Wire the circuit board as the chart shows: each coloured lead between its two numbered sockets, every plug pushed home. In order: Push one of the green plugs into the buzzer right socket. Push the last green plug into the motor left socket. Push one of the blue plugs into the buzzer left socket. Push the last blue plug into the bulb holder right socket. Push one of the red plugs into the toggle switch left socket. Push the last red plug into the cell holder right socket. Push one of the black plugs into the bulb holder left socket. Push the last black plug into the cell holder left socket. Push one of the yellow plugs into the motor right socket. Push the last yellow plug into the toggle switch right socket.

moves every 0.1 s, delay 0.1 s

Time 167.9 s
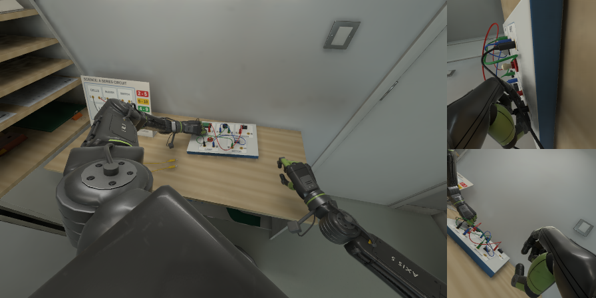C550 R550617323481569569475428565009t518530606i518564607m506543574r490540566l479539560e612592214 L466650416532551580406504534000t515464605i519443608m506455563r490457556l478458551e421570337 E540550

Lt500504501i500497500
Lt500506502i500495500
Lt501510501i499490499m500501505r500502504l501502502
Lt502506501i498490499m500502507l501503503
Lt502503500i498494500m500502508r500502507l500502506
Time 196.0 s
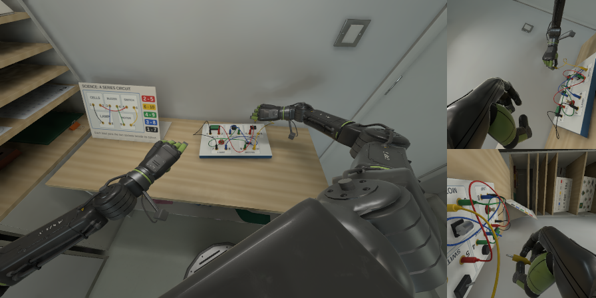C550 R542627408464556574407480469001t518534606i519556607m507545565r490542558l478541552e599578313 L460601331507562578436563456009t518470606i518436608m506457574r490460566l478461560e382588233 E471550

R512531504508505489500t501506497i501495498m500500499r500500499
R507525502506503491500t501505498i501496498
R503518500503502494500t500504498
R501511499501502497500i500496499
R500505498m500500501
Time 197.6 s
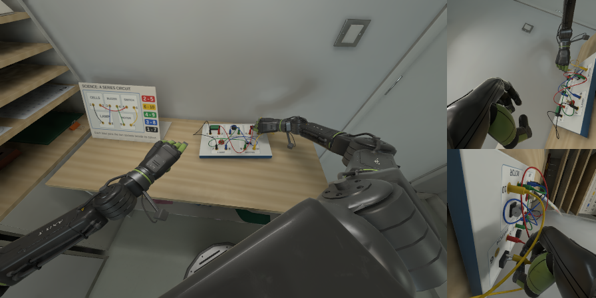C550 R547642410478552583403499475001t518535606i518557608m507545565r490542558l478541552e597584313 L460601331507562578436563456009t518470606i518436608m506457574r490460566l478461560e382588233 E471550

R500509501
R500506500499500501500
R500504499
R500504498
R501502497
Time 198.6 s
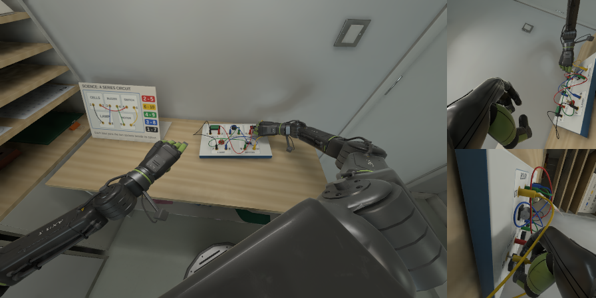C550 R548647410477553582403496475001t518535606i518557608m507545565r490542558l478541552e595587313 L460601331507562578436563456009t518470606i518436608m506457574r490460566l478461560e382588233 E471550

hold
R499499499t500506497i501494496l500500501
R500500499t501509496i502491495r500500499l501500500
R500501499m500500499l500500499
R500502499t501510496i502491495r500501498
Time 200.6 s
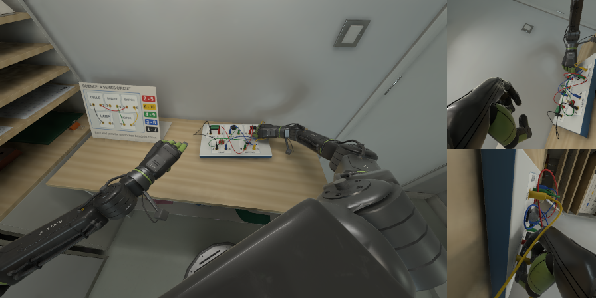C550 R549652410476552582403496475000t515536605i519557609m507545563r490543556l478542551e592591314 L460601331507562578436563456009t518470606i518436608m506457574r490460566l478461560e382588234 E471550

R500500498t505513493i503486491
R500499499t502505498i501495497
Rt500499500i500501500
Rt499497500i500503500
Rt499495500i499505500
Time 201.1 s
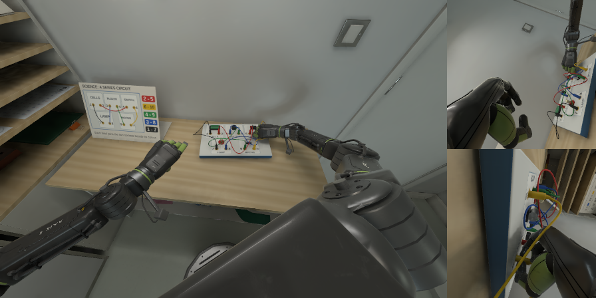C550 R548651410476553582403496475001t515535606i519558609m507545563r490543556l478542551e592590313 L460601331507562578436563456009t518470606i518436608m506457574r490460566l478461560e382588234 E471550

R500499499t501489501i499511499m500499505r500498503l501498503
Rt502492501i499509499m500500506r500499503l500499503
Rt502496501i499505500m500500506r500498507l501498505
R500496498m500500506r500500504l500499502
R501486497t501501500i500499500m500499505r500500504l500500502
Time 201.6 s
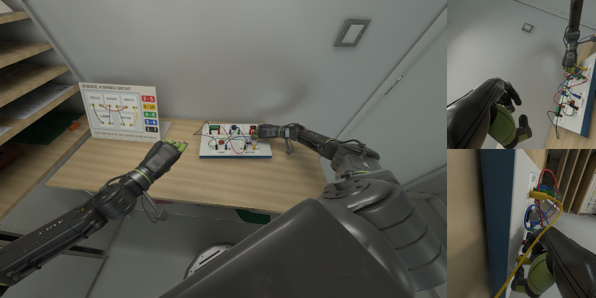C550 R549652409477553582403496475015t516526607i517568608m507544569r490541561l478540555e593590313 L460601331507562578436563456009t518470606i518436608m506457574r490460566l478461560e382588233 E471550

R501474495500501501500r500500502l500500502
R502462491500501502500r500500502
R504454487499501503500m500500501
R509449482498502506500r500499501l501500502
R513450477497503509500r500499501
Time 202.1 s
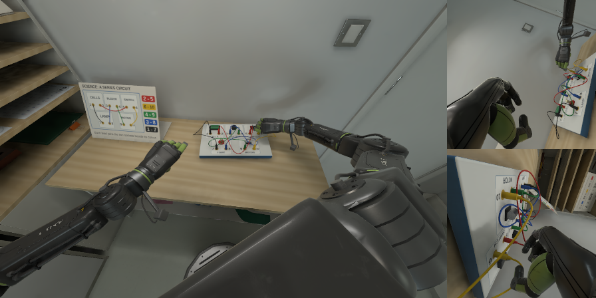C550 R550634405476553582403493477013t517527606i517567608m507543574r490541564l478540558e606575307 L460601331507562578436563456009t518470606i518436608m506457574r490460566l478461560e382588233 E471550

R514462474496504510500
R513476474496504509500r500500501l500499501
R513484475496504509500r500500501e504451499 Le500500501
R517486471495505511500e500453499
R525487463494507514500e499455495
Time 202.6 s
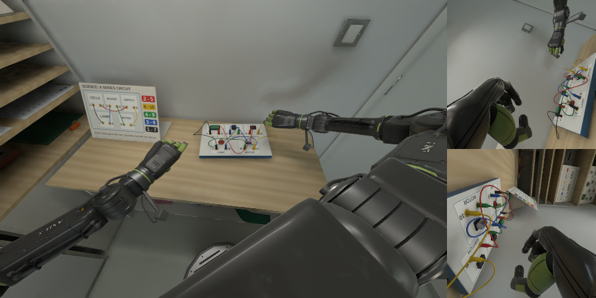C550 R558619392473555579404475485013t517527606i517567608m507543574r490540566l479539560e611548304 L460601331507562578436563456009t518470606i518436608m506457574r490460566l478461560e382588234 E471550

R528490457494508514500e497461495
R527490460495507513500 L500499498
R523490465495506511500
R518489472496505509500
R512490479497503507500
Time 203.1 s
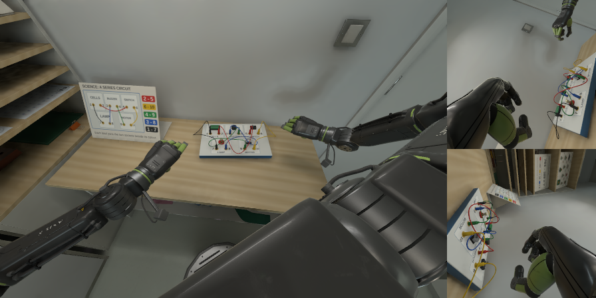C550 R571614372470556577412453500013t517527606i517567608m507543574r490540566l478539560e610531301 L460601331507562578436563456009t518470606i518436608m506457574r490460566l478461560e382588234 E471550

R507493485497502505500
R504495490
R502497495
hold
hold
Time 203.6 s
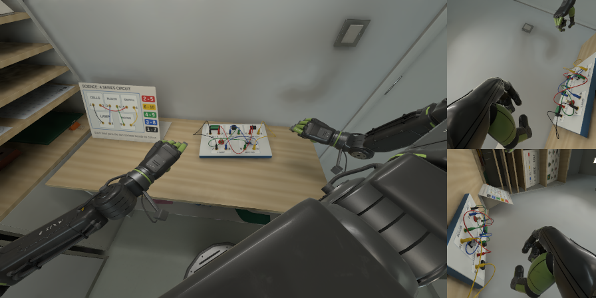C550 R575611367469557576415448504013t517527606i517567608m507543574r490540566l478539560e609528300 L460601331507562578436563456009t518470606i518436608m506457574r490460566l478461560e382588234 E471550

hold
hold
hold
R499500498
hold
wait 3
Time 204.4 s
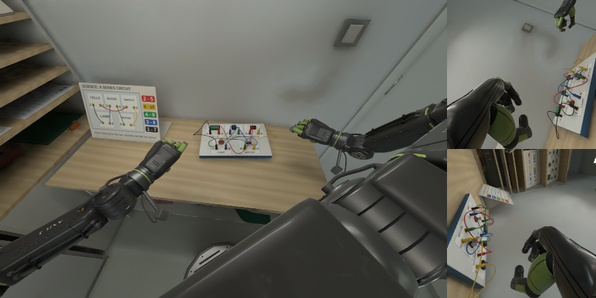C550 R574612367469557576415448504013t517527606i517567608m507543574r490540566l478539560e609529300 L460601331507562578436563456009t518470606i518436608m506457574r490460566l478461560e382588234 E471550

hold
hold
hold
hold
hold
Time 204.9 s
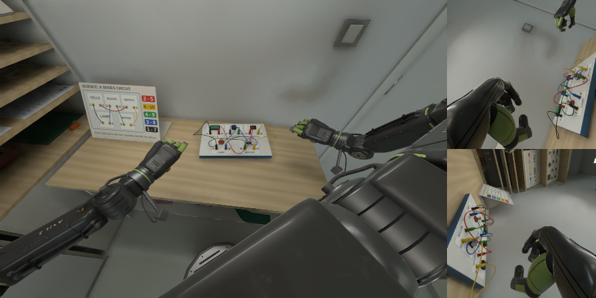C550 R574612367469557576415448504013t517527606i517567608m507543574r490540566l478539560e609529300 L460601331507562578436563456009t518470606i518436608m506457574r490460566l478461560e382588234 E471550

done
